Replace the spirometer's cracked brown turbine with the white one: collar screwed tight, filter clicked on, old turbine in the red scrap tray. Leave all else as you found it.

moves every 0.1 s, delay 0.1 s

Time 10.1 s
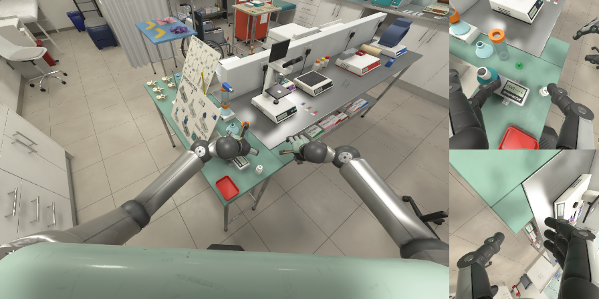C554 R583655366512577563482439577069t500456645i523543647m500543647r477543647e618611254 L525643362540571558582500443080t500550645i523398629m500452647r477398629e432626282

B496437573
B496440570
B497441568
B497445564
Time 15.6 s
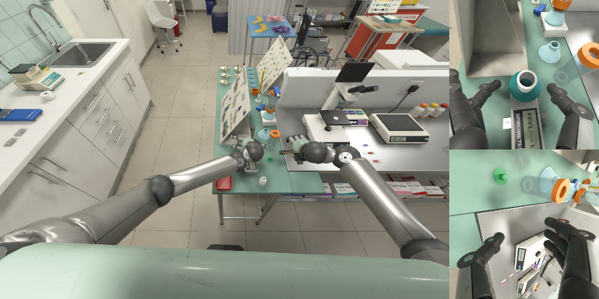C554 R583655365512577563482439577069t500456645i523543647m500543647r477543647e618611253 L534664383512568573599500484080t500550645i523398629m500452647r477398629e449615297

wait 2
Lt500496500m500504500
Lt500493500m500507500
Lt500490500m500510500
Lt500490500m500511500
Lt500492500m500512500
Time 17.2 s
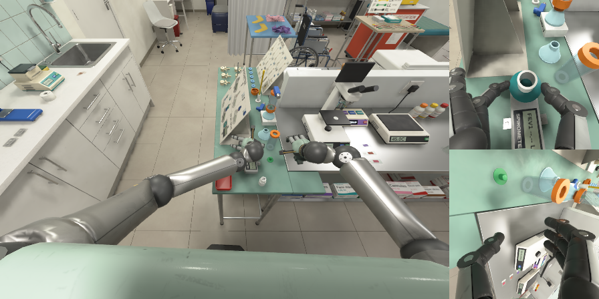C554 R583655365512577563481440577069t500456645i523543647m500543647r477543647e618611253 L534664383512568573599500484049t500536645i523405635m500470646r477405635e449615297

R500498499497493498500 L499495499i500507504r500507504
R500498499496492498500 L499493499i500507504r500507504
R499498499495490497500 L499491499501499499500i500507504r500507504
R498498499494487497500 L498493498i500507504m500539484r500507504
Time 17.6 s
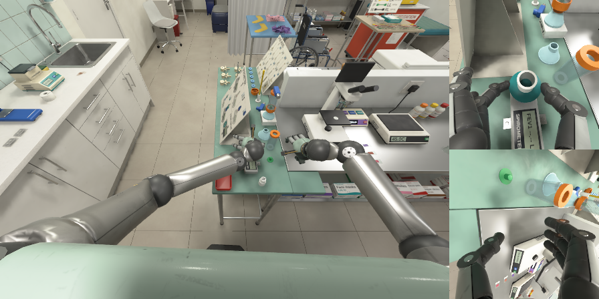C554 R583655365507580560472444578069t500456645i523543647m500543647r477543647e618610255 L534662383512568573599500484049t500536645i523413640m500470646r477413640e449615297

R499498500492486496500 L499491499500500500500i500507504r500507504
R500499500491485496500 L499487499
R496499501491484496500 L493485497500502500500i500504502r500504502e491498502
R490499503492484495500e498486528 L483487493500504500500e478502498
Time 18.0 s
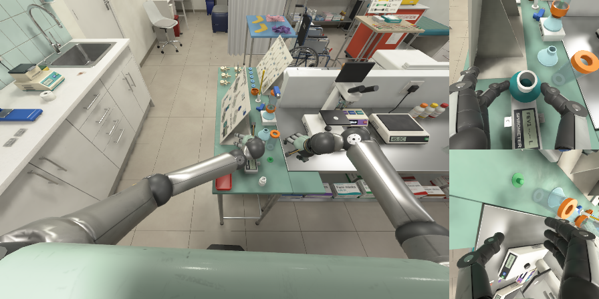C554 R583655365501585553455453576069t500456645i523543647m500543647r477543647e618608262 L534659383512568573599500484049t500536645i523420644m500470646r477420644e448615297

R481499506492484495500e498481534 L471495489500507500500e465509491
R474500508492484496500e494479539 L461508485500509500500e455513482
R466501512491484496500e486479543 L456516484500510500500e452512477
R459502515491484496500e478477548 L456519483500511500500e453509475
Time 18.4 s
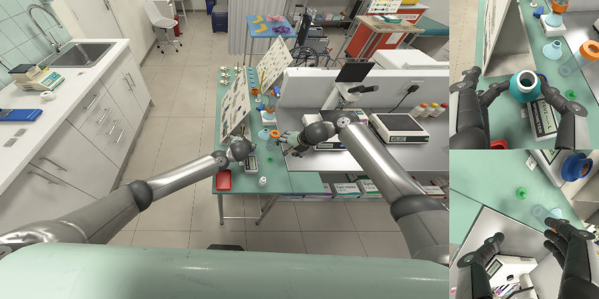C554 R576656368495591541434466567069t500456645i523543647m500543647r477543647e617601275 L523657379518568571597500475049t500536645i523422645m500470646r477422645e433618294

R455502517492484496500e473474550 L462520485500510500500e459505477
R452503517492484496500e466472549 L469522488500508499500e469501482
R452503517492484496500e460470548 L478523491500505499500e479500488
R453503517492484496500e454468545 L485522494500503500500
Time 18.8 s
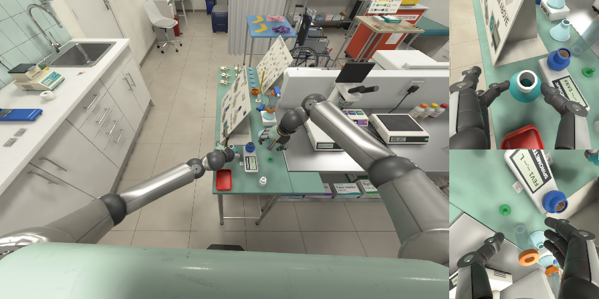C554 R556658376493596526416480550069t500456645i523543647m500543647r477543647e606590296 L507668372529568568592500461049t500536645i523422645m500470646r477422645e416620284

R459502515492484495500e450468539 L492520496500502500500
R466501512492485495500e449470531 L496516497
R474501509493485496500e449476525 L498514497
R481500506493485496500 L499514498
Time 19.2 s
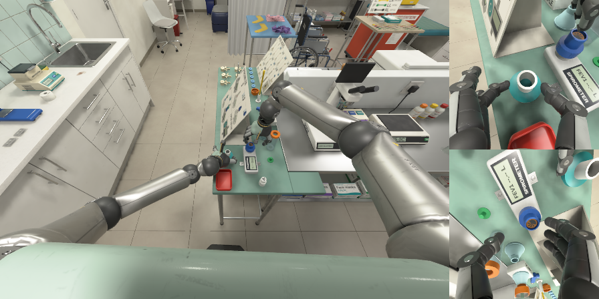C554 R541660382495599514406491533069t500456645i523543647m500543647r477543647e586577312 L504676370531568567591499458049t500536645i523422645m500470646r477422645e412620281

R488500503494487497500 L500513499
R495500500495490498500 L500512498
R500499498496492498500 L501508498
R500499498497493498500 L501503499
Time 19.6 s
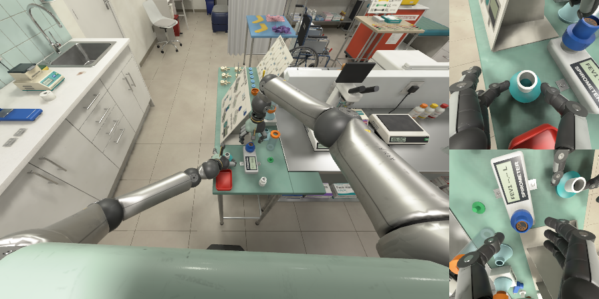C554 R536660384498600504401497515069t500456645i523543647m500543647r477543647e569571318 L504682370531568567591499458049t500536645i523422645m500470646r477422645e414621280

R500499498498495498500
R500499498499498499500
hold
L500501499500501501500
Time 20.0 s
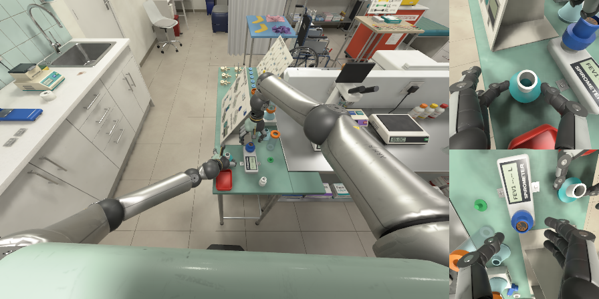C554 R535660384500600500400500508069t500456645i523543647m500543647r477543647e562569319 L504682371531567567591499458049t500536645i523422645m500470646r477422645e414622281

hold
L500501499500500500500
hold
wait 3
R502499497
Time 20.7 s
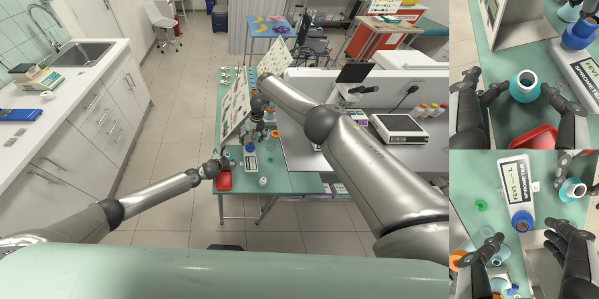C554 R535660384500600500400500508069t500456645i523543647m500543647r477543647e562569319 L504682371531567567591500458049t500536645i523422645m500470646r477422645e414622281

hold
hold
hold
R500499498500503500500 L500500499500498500500t500486497m500521494
R500500497500506500500 L499500499500497500500t500499500m500501500
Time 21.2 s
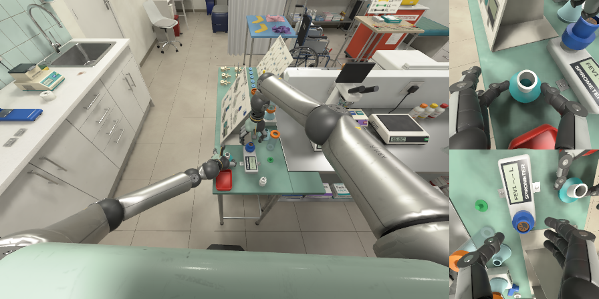C554 R536660384500600500400500508069t500456645i523543647m500543647r477543647e563569319 L504682371531567567591500458049t500536645i523422645m500470646r477422645e414622281

R501501497500508500500 Lt500501500m500499500
R501501497500511500500 L500499499
R500501498500514500500 L500499499t500501500
R500502497500516500500 Lm500500501
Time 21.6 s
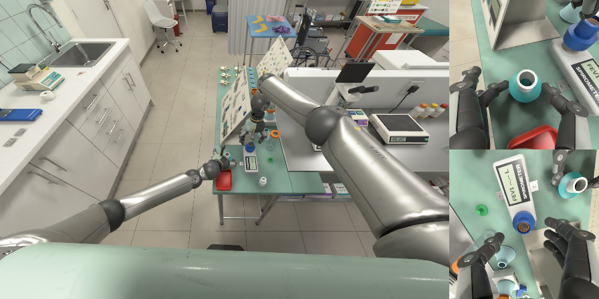C554 R536661384500600500402500520069t500456645i523543647m500543647r477543647e563570319 L503682371530567568592500460053t500538645i523422645m500467646r477422645e414622280

R501503497500518500500 Lt500505500i500498499m500496500r500498499
R502503497500519500500 Lt500509500i500487493m500489500r500487493
R501503497500519500500 L499496496t500512500i500484490m500487500r500484490
R501503497500519500500 L497492492t500510500i500483489m500489500r500483489
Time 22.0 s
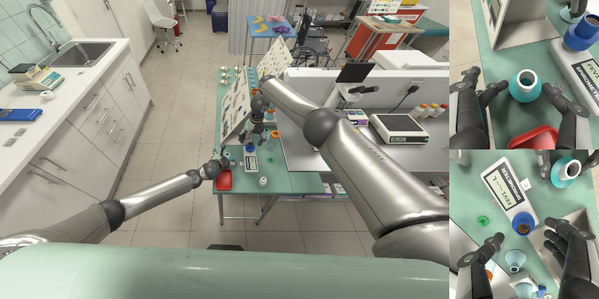C554 R536662384500600500411500545069t500456645i523543647m500543647r477543647e562571318 L503682370530567568592500460061t500541645i523418644m500463647r477418644e415622280

R500502497500519500500 L494487487t500506500i500487491r500487491
R500502497500519500500 L493483484t500501500i500491493r500491493
R500503496500519500500 L491480480i500495496r500495496e482495494
R501503496500518500500 L491479478e481494494
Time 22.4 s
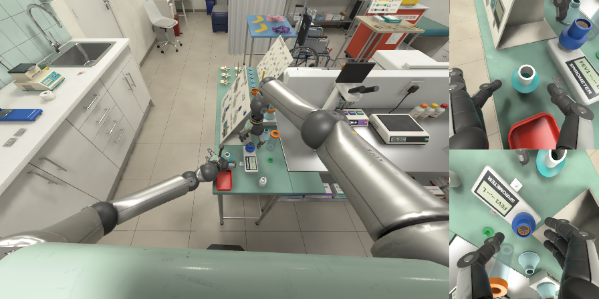C554 R536664384500600500428500569069t500456645i523543647m500543647r477543647e561573318 L501677366529567568592500460080t500550645i523400632m500453647r477400632e410621277

R501503497500518500500 L491480480
R501502498500519500500 L493484483
R501503497500519500500 L495488487
R500504497500519500500 L497492491
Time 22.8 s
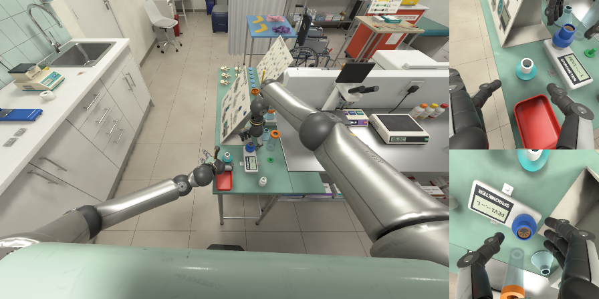C554 R536665383500600500446500584069t500456645i523543647m500543647r477543647e561574318 L498670358529567568592500460079t500549645i523398629m500453647r477398629e402619274

R501506497500519500500 L499495496
R501506497501518500500
R501507498501518500500
R502507498500519500500
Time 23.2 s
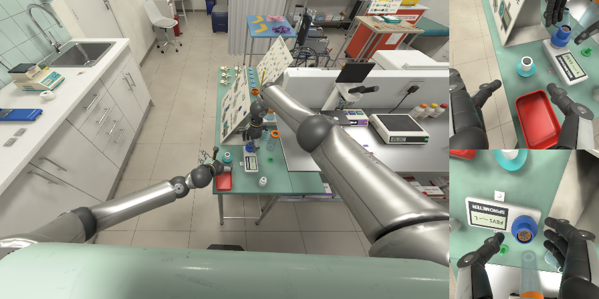C554 R536668383500600500476500597069t500456645i523543647m500543647r477543647e560576317 L497667355529567568592500460079t500549645i523398630m500453647r477398630e400619273

R500507497500518501500
R500508497500517500500
R501507497500515500500
R500504497500512500500
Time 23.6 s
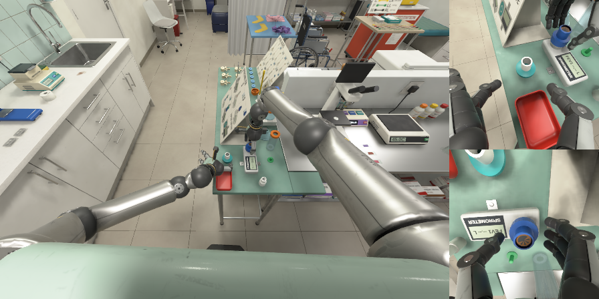C554 R536672383500600500503500600069t500456645i523543647m500543647r477543647e557577317 L497667356529567568592500460079t500549645i523398630m500453647r477398630e400619273

R501503497500509500500
R500501497501506500500
hold
hold
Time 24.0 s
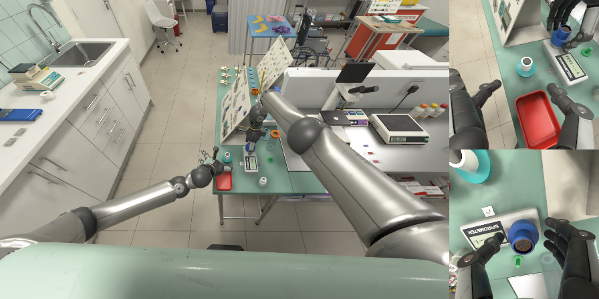C554 R536674384500600500518500598069t500456645i523543647m500543647r477543647e555577317 L497667356529567568592500460079t500549645i523398630m500453647r477398630e401619273

hold
hold
hold
hold
R501498496
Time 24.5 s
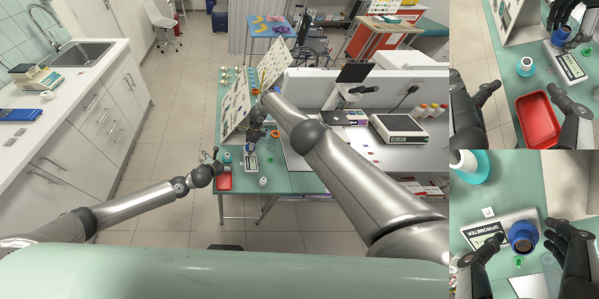C554 R536674384500600500518500598069t500456645i523543647m500543647r477543647e556578317 L497667356529567568592500460079t500549645i523398630m500453647r477398630e400619273

hold
hold
hold
Rt500502500i500498500m500498500r500498500 L501500499
Rt500505500i500495500m500495500r500495500
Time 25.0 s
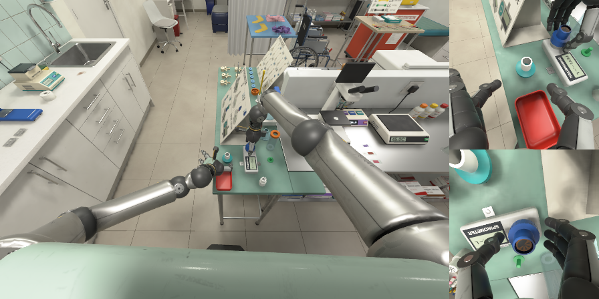C554 R536674383500600500518500598069t500456645i523543647m500543647r477543647e557578316 L497667356529567568592500460079t500549645i523398630m500453647r477398630e400619273

Rt500509500i500491500m500491500r500491500
Rt500511500i500489500m500489500r500489500
Rt500512500i500488500m500488500r500488500
Rt500512500i500488500m500488500r500488500
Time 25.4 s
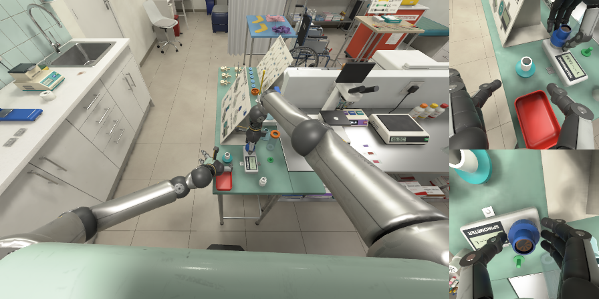C554 R536674383500600500518500598055t500463645i523535647m500535647r477535647e557578316 L497667356529567568592500460079t500549645i523398630m500453647r477398630e401619273

Rt500504499i500499500m500498500r500499500
Rt500511497i500498499m500494498r500498499
Rt500519494i500495498m500490497r500495498
Rt500520494i500493498m500488497r500493498
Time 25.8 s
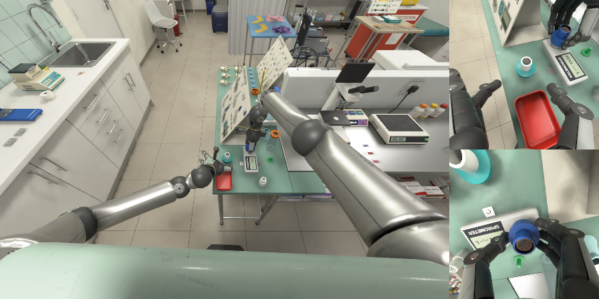C554 R536674383500600500518500598047t500468645i523528647m500532647r477528647e557578317 L497667356529567568592500460079t500549645i523398630m500453647r477398630e401619274

R501498498500498500500t500522493i500491498m500484497r500491498
R501498498500484500500m500483496
R501497498500467500500t500522493
R500497498501455500500r500495499
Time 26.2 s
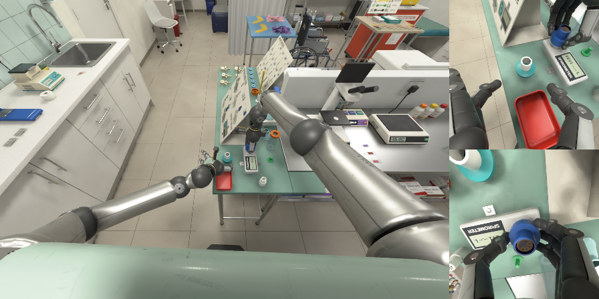C554 R536674383500600500509500600045t500469645i523524646m500532647r477523645e555578317 L497667356529567568592500460079t500549645i523398630m500453647r477398630e401619274

R500497498501448500500
R500497498501445500500
R499497497500444500500 L500499498
R499497497500444500500
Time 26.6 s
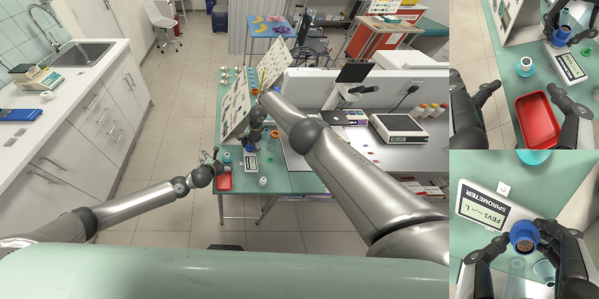C554 R536674383500600500440500580045t500469645i523524646m500532647r477523645e555577317 L497667356529567568592500460079t500549645i523398630m500453647r477398630e400619274

R498497497501444500500
R498497496501444501500
R498497496501444501500e501496503 L501499499
R498497496501445500500e500495503
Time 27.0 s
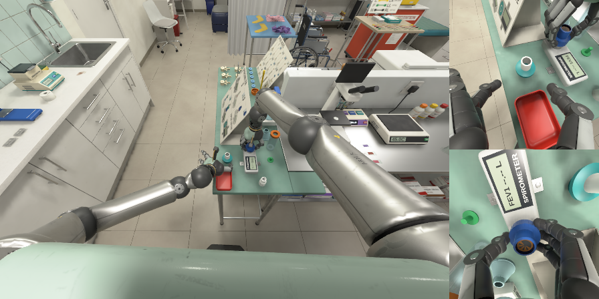C554 R536674383500600500400500509044t500469645i523524646m500532647r477523645e554576317 L497667355529567568592500460079t500549645i523398630m500453647r477398630e400619273

R498497495501445500500e501495503
R498497495500444500500e502493501
R498497495500445500500e501493501
R499497494501444500500e503493503
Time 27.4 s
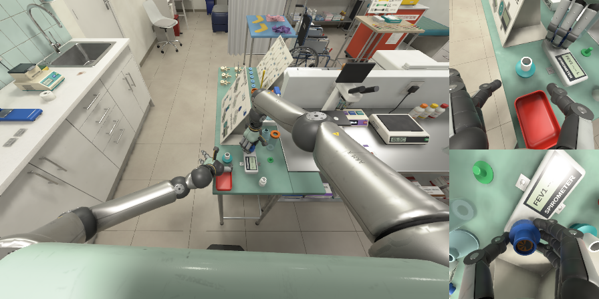C554 R536674383500600500425500434044t500469645i523524646m500532647r477522645e556573318 L497667355529567568592500460079t500549645i523398630m500453647r477398630e400619273

R499497494501445500500e503493503
R499497494500445500500e498493502
R499497494500445500500e498493502
R500497494500444500500
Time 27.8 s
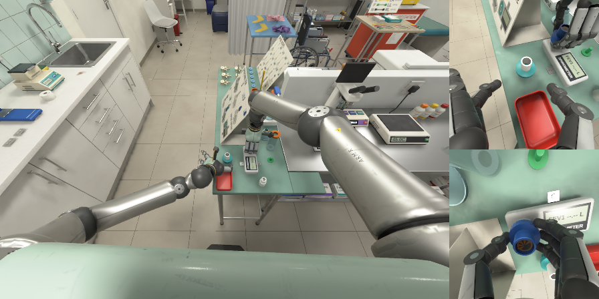C554 R536674383500600500498500400045t500469645i523524646m500531646r477522645e558570318 L497667355529567568592500460079t500549645i523398630m500453647r477398630e400619273

R500497494501444500500
R501497495501445500500
R501497495500446501500e498498500
R501497495500450500500e497503499
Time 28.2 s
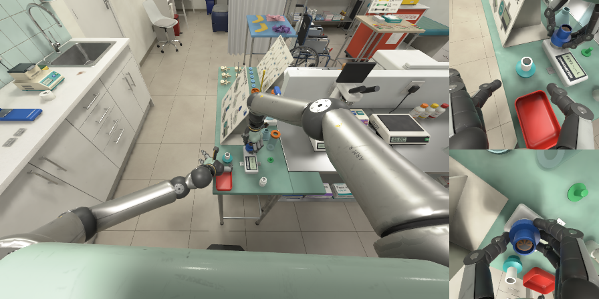C554 R536674383501600500572500430045t500469645i523524646m500531646r477522645e560565319 L497667355529567568592500460079t500549645i523398630m500453647r477398630e400619273

R501497496500459500500e497502499
R501497496500476500500e497501499
Re497502499
R501498496500499501500
